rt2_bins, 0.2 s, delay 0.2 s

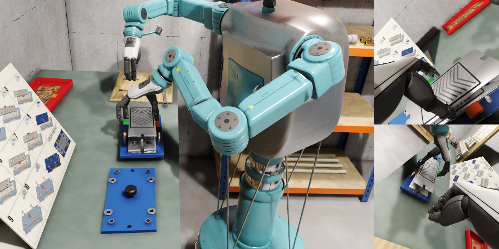R 418 -283 131, 0 1 -100, 56 83 0, 0, tips 14 39 124, 21 48 125, 4 50 125. L 470 -68 89, 2 -5 -100, -95 32 -4, 83, tips 16 6 124, 23 -84 126, 6 -100 125. Base. Camera 799 901 635, -40 -78 -49, -90 43 5

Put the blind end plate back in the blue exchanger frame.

0 128 128 128 128 128 128 255 128 128 128 128 128 128 128 128 128 128 128 126 128 128 128 74 128 128 128 128 128 128 128 128 128 128 128 128
